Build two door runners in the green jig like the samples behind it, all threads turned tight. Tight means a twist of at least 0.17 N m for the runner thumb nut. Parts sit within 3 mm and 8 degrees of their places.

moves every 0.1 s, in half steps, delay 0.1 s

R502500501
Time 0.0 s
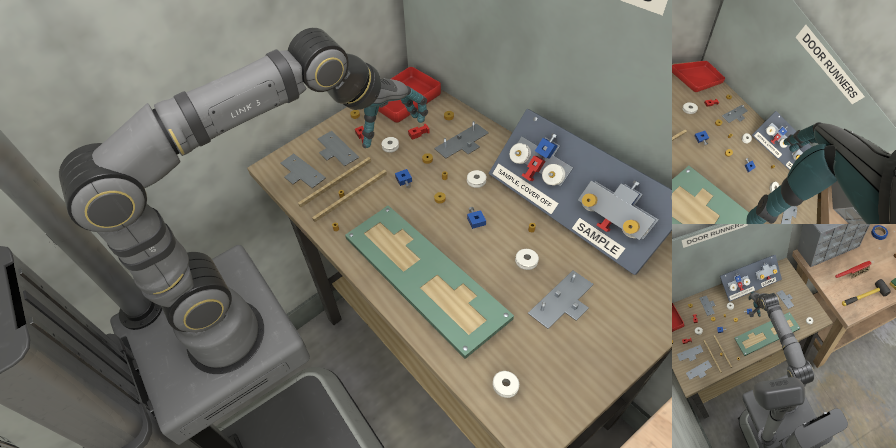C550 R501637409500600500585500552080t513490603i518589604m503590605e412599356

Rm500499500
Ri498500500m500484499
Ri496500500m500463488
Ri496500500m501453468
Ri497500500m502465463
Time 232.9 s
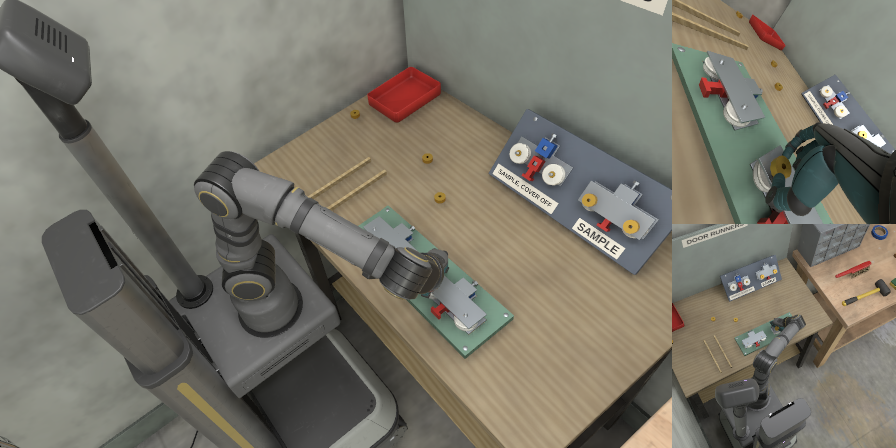C550 R512707378500600499563501577010t513523590i516555590m505537558e434638390

R500502500500636500500t505519490i502484491m500500497
R499502502501630498500t505520489i503482490
R499502502499624497500i503482490m500500498
R499502502499620497500m500501498e474504559
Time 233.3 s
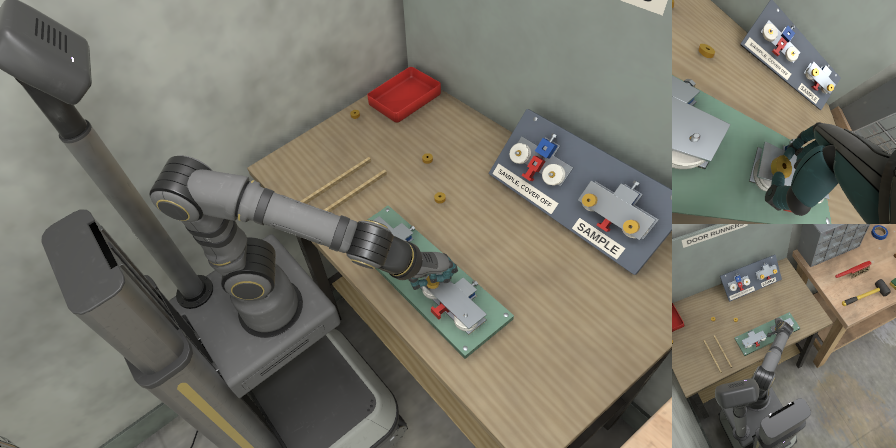C550 R512707378498600500599502512010t514524590i515555590m505537555e415638390

R501502503499618497500
R501504503499618497500
R501504503498624499500
R502504501498632499500t504519490i504483491
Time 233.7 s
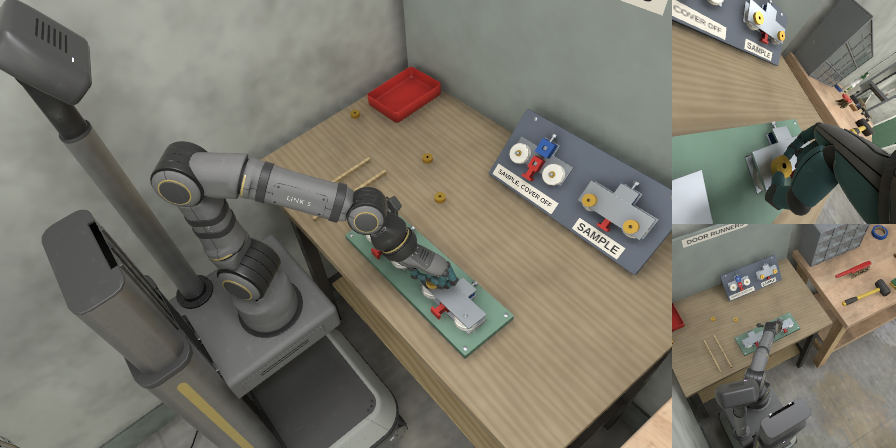C550 R511707378499600501585501447010t514524590i515556590m505538553e413638399

R502504501498638499500
R502504501498642499500
R502502501498642499500
R502502501498642499500t503518490
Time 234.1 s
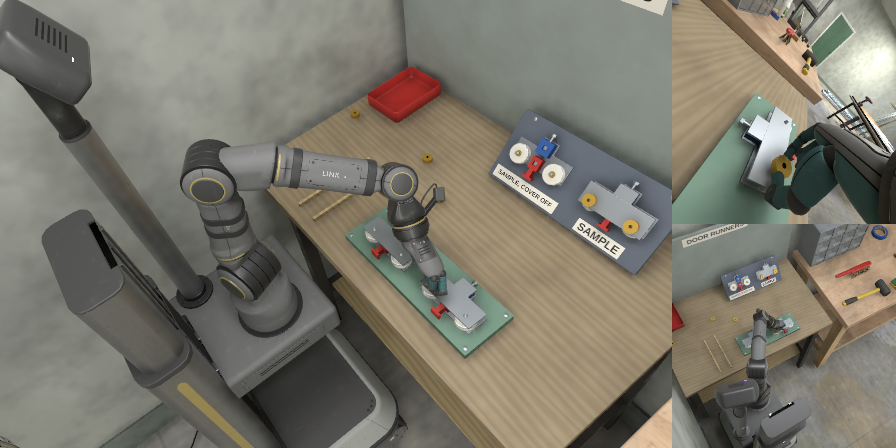C550 R511707378499600502524502403010t514524590i514555590m505538553e425637397

R502502501497642501500
R502504501497636501500i503484492
R502504501497616503500e593544460
R500504500499590504500t503517491
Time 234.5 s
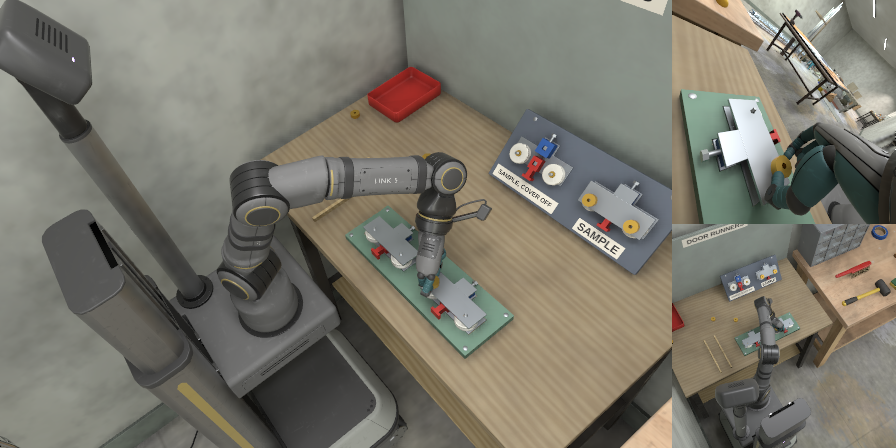C550 R511707378501600501448501415010t514524590i515555590m505538553e446642387

R500502500499556502500
hold
hold
hold
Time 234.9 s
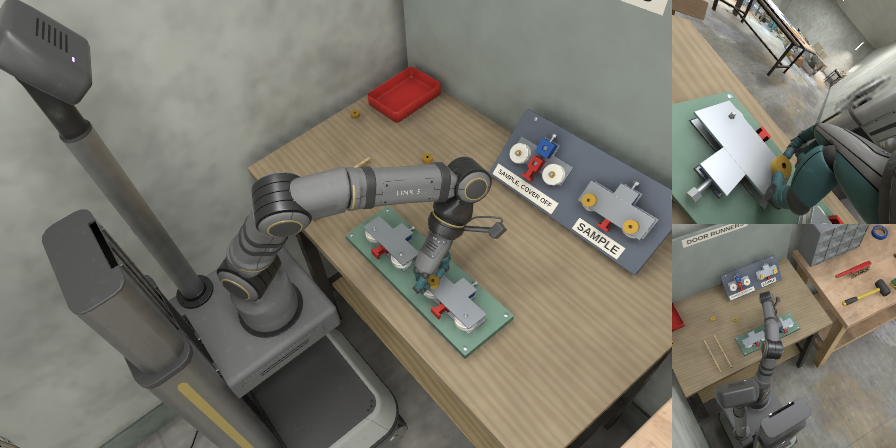C550 R512707378501600500424501435010t514524590i515555591m505538553e454646383

hold
R500502500499498502500t502512495i502489495
R500502500499490502500t501504499i501496499
R500500500499460502500t500499500i500501500
R501500498502426501500t500498500
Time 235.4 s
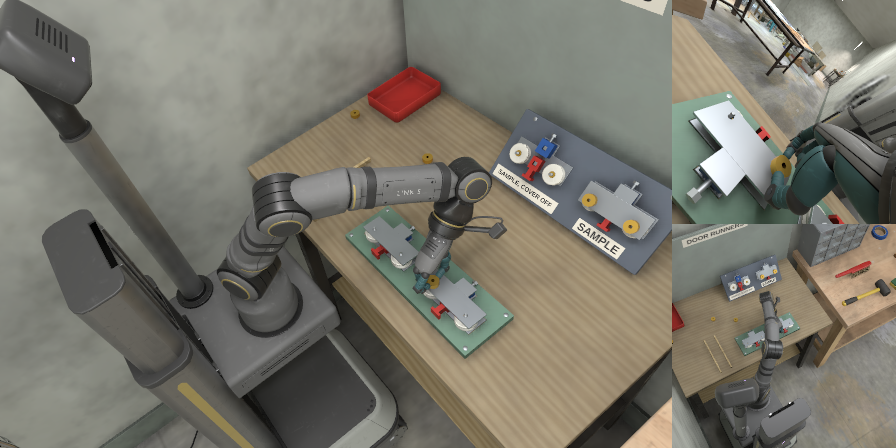C550 R511707378500600500424500435010t514524590i515555591m505538553e454647383

R501498498500392500500t499498500i499502500
R501498498500374500500t499498500i499502500
R500498500498362499500t499498500
R500498500497360501500
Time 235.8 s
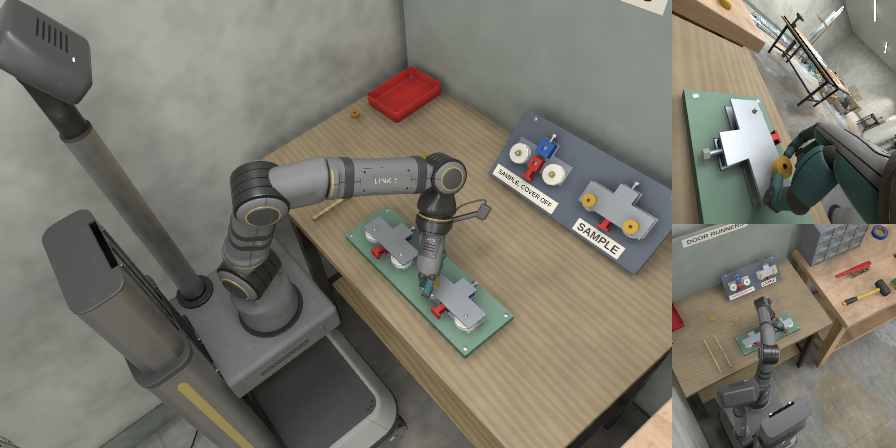C550 R512707378500600501466501406014t514521590i514558591m505538553e443641388

R500500500497358501500m500499503
R500500500500358500500m500500505
R502498501500360500500m500500505
R503496499499362497500i500500501m500500505
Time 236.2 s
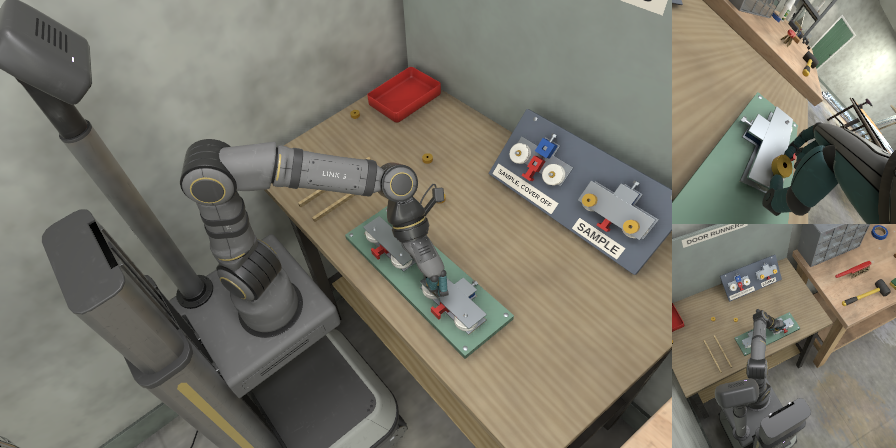C550 R511708378499600501544501410015t514520590i514559591m505537555e423637399

R504496499499368496500m500499504
R505496498499374496500m500499503
R505498498499380497500
R503498497499382497500
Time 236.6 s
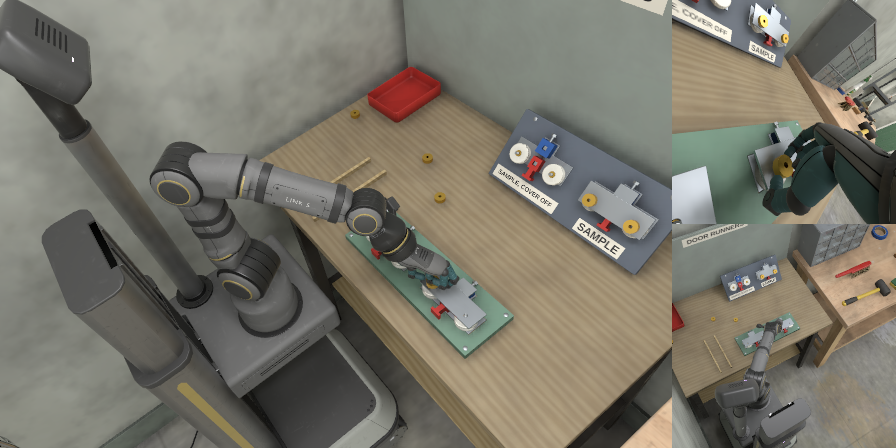C550 R511707378499600501594501466015t514520590i514559592m505537561e412638398

R503500497499380497500m500500501
R503500499501372498500
R504498499501364498500
R504498499501360498500
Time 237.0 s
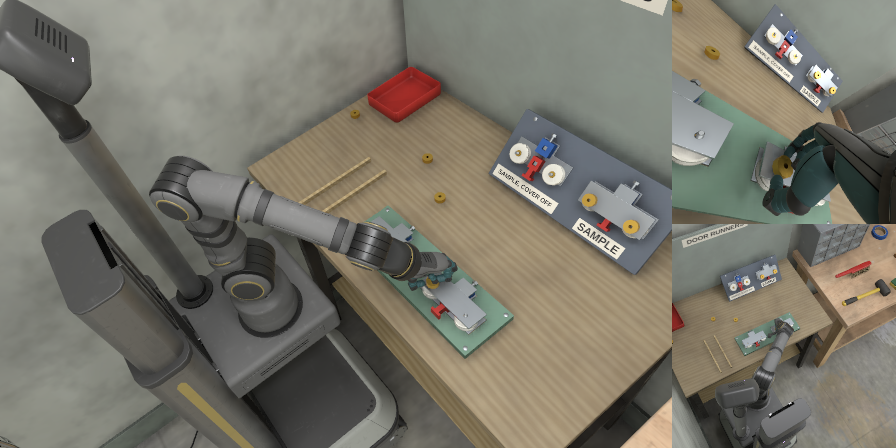C550 R511708378499600500595501533015t514520590i514559592m505536562e417638389

R504498501501358496500
R504498501501358496500e633528502
R501500503501362498500
R499502502502382501500
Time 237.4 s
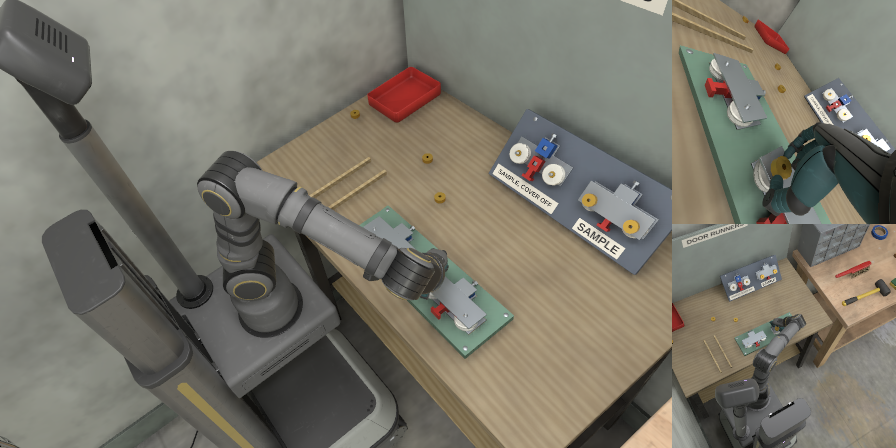C550 R512707378500600499543501591015t514520590i514559592m505537562e438639390

R499502502502410501500
R500500500502446501500
hold
hold
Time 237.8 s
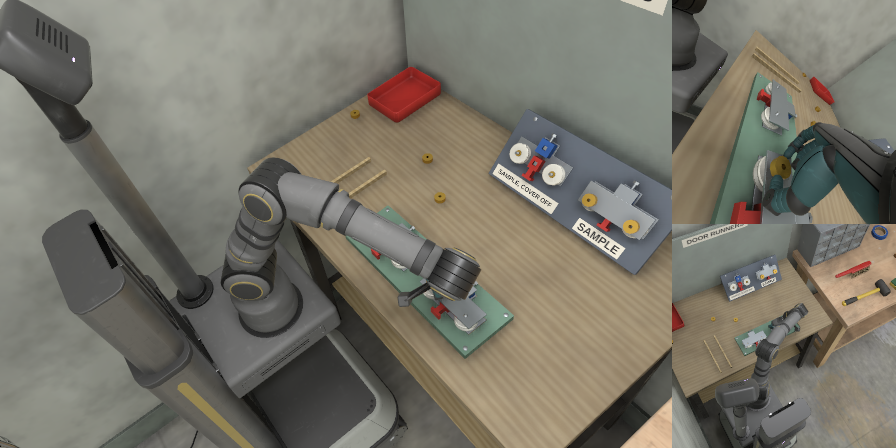C550 R512707378501600500487500599015t514520590i514559592m505537562e451644389

hold
R499500502
hold
hold
hold
